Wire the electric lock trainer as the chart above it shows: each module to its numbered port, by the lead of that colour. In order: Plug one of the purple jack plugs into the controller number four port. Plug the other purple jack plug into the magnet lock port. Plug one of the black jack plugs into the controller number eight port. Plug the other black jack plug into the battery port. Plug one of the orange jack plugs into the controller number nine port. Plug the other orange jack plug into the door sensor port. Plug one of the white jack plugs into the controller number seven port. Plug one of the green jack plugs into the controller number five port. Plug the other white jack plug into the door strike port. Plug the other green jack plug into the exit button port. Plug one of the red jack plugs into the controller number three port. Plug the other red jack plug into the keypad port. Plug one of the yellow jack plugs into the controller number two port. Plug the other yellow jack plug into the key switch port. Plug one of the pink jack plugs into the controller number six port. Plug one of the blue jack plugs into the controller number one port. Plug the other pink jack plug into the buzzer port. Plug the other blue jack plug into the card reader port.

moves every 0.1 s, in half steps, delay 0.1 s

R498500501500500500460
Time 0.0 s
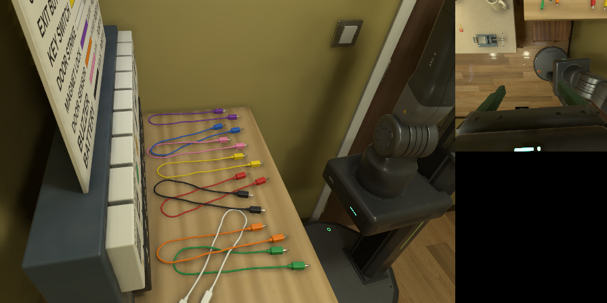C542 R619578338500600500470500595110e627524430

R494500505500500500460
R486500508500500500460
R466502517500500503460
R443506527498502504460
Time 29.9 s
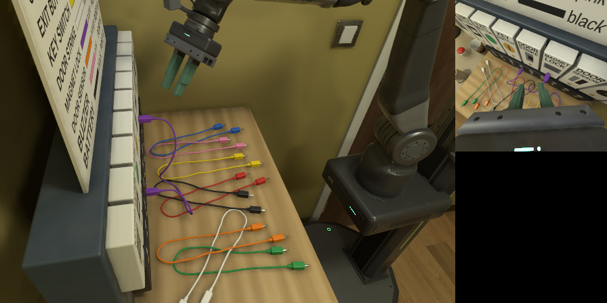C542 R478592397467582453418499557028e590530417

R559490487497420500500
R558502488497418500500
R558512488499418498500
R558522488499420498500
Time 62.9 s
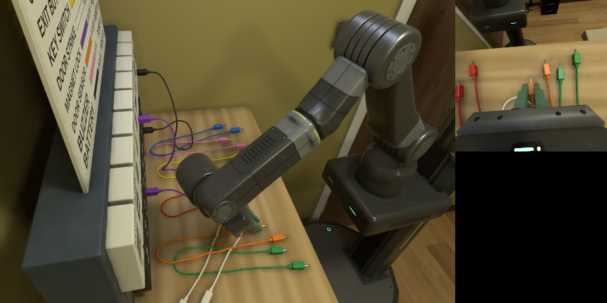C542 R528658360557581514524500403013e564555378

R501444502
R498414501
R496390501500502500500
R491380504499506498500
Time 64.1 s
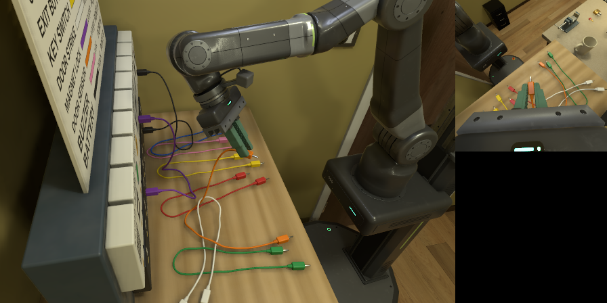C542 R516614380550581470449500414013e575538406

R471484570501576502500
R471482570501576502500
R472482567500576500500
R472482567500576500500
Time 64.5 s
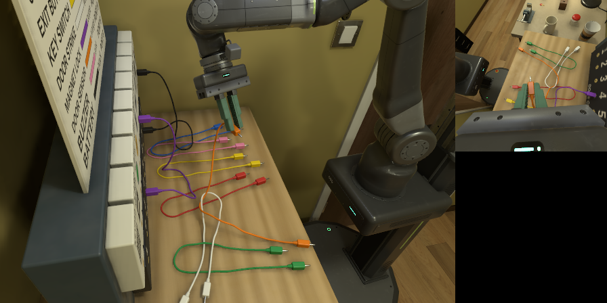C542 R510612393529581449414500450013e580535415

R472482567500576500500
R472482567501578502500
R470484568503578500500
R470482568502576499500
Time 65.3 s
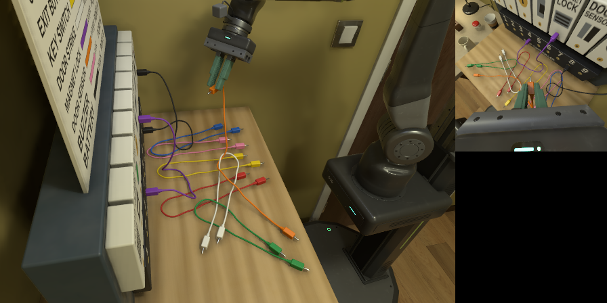C542 R496604425463581454423501564013e602527424

R462492574502576499500
R457506570500574500500
R448542555501562502500
R441578535503546500500
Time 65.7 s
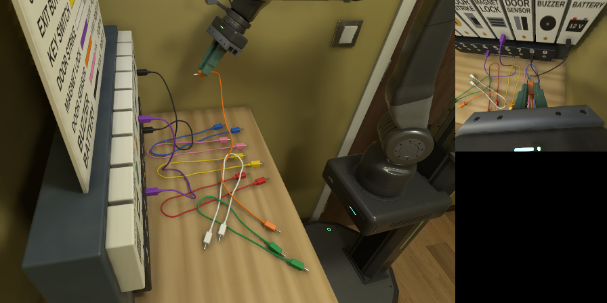C542 R488604439446581477462501592013e604526424

R439604512502524499500
R439610494501508502500
R431602483
R421588476
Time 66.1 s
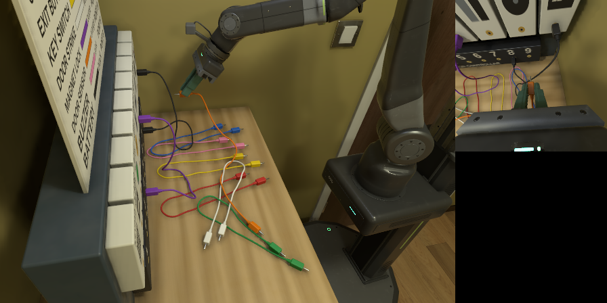C542 R475626442443581486477501597013e588531425

R417568474
R425550478
R449532485
R476522490500500500500
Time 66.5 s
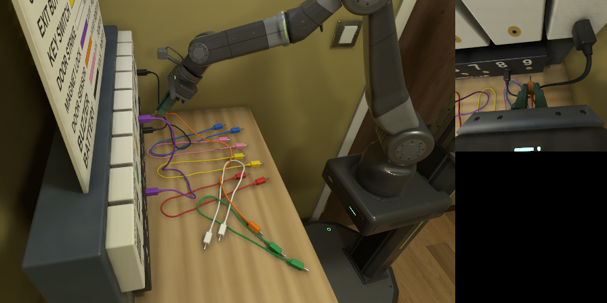C542 R458639437443581486477500597013e569541424

R494510495
hold
hold
hold
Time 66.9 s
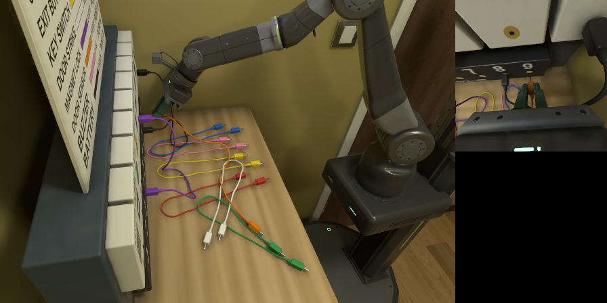C542 R456641437443581486477500597013e565544424

R502498499
R500498497
R502496496
hold
hold
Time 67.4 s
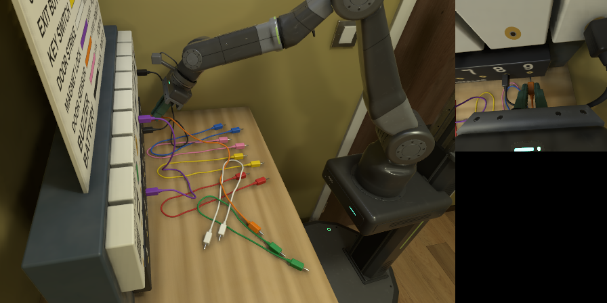C542 R455641436443581486477500597013e565544424

hold
R502498499
R496498498
R493498497
R490498497
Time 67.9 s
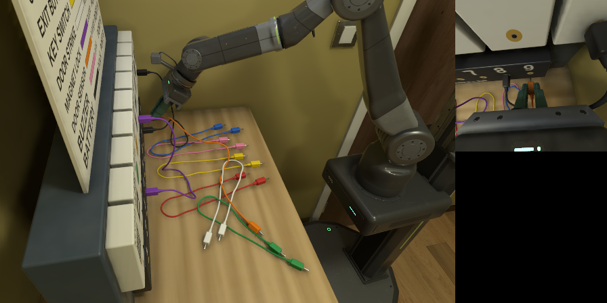C542 R455641436443581486477500597013e565544424

R492498496
R492498496
R493496497
R489498495
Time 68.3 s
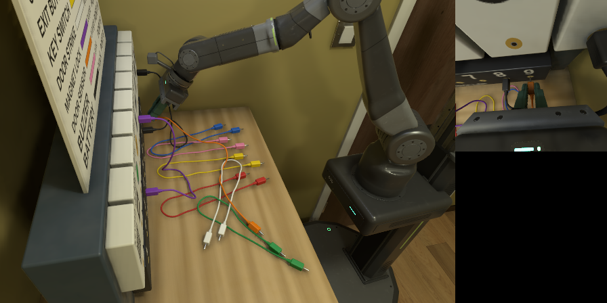C542 R453641436443581486477500597013e563545424

R489498495
R489500495
R488500497
R484500494
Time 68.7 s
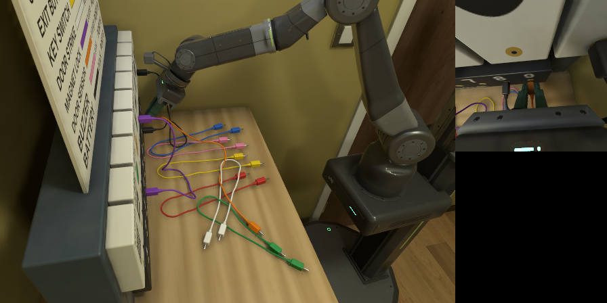C542 R451641435444582486477500597013e562546423

R484500494
R486500495
hold
R493500497
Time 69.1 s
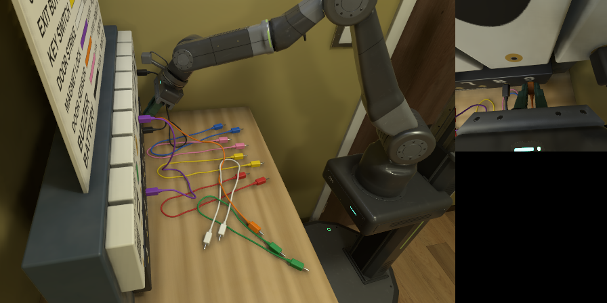C542 R450641435444582486477501597013e561547423

R496500498
hold
hold
R502500499500500500500
hold
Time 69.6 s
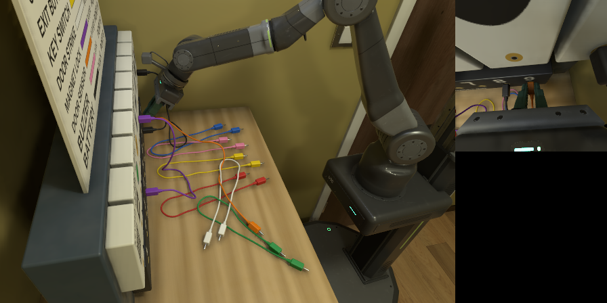C542 R450641435444582486477500597013e561546423

hold
hold
R502498499
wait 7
R503498500500500500515
hold
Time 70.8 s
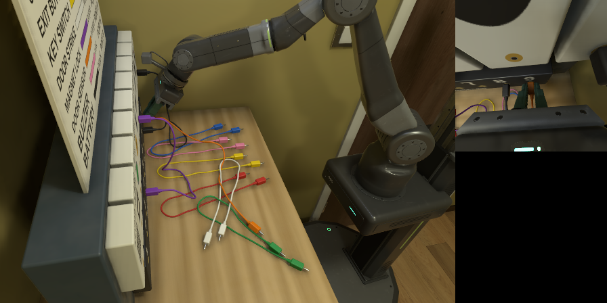C542 R450641435444582486477501597013e561546423

hold
hold
R503498498
hold
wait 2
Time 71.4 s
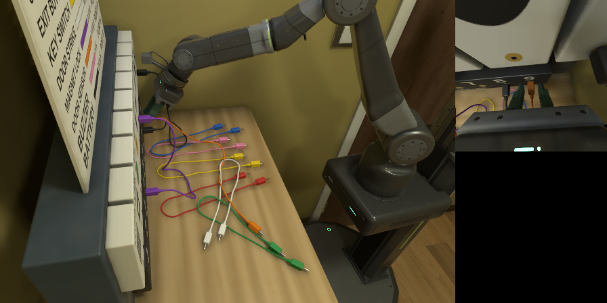C542 R450641435444582486477501597028e562546423

R503496500
R507492500500500503500
R525486504
R550480511
R580476519
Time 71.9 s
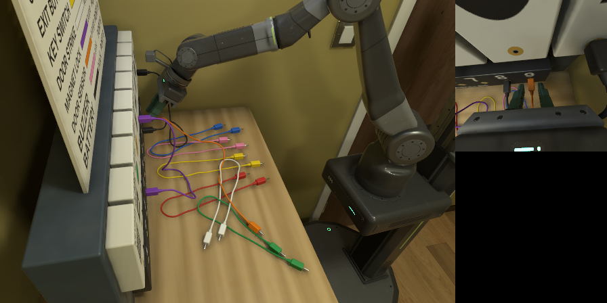C542 R453639436443581486477501597028e564545423

R606480524
R620484527
R625486526502498499500
R623484513502490499500
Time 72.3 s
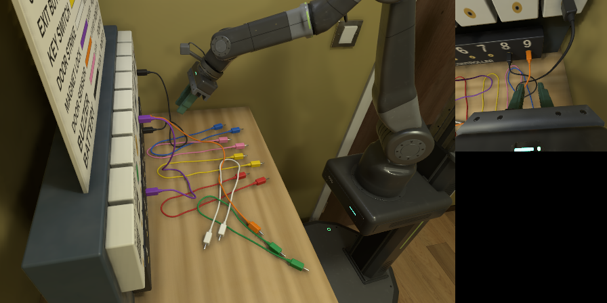C542 R476635441443581486477500597028e580535425

R616480493499478498500
R599478463496458498500
R583480438496440498500
R569482421498430497500
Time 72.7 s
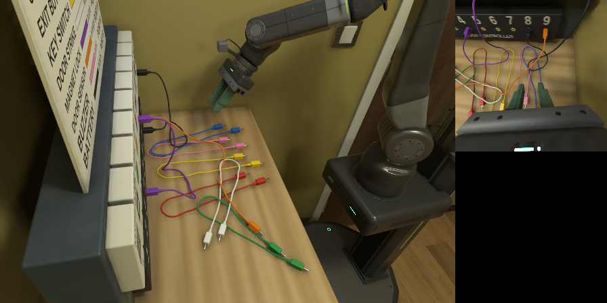C542 R501631435449581470451502587028e600527425

R558484413498428497500
R548484409495426496500
R541484409495426496500
R535484408496424495500
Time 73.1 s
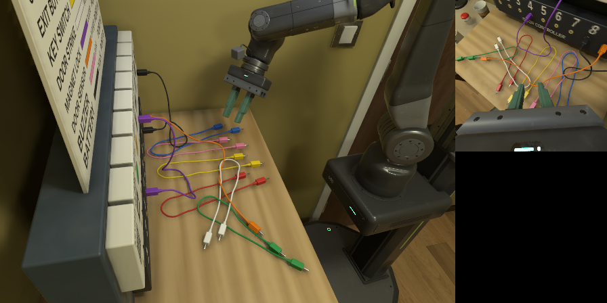C542 R512628417474581447414504550028e601527424

R531484406498424494500
R524484406499424496500
R520484404499426496500
R513482402499428496500
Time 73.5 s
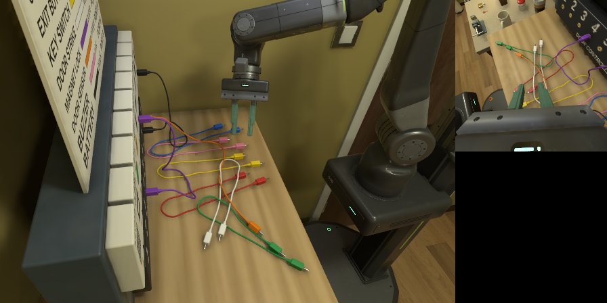C542 R517624397508581442400508497028e593530419

R507482401499428496500
R499486400499430496500
R493492399499436496500
R494520406500442497500
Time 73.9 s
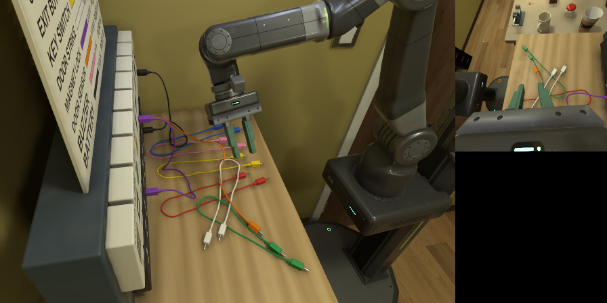C542 R517622376538580454415511448028e580536408

R499554420500450497500
R507588451500470497500
R513606481
R516592496498498501500
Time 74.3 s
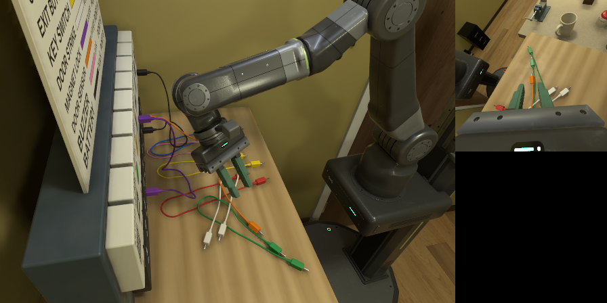C542 R517639364550580466431513429028e568544398

R516564496
R515536494
R512520496
hold
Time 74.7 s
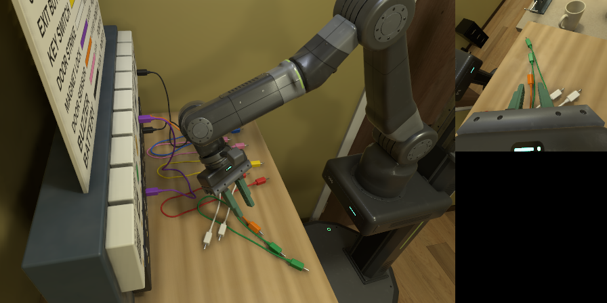C542 R520649363549580465431512429028e566546396

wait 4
R501500502
hold
hold
hold
R507502500497500502500
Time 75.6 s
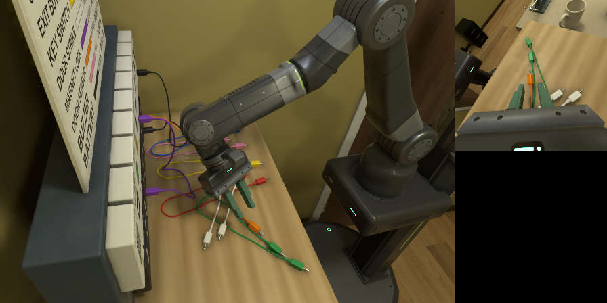C542 R520649363549580465431512429028e566546396

R512510496495500506500
R520522490491500509500
R527530486488498511500
R527530486490498510500
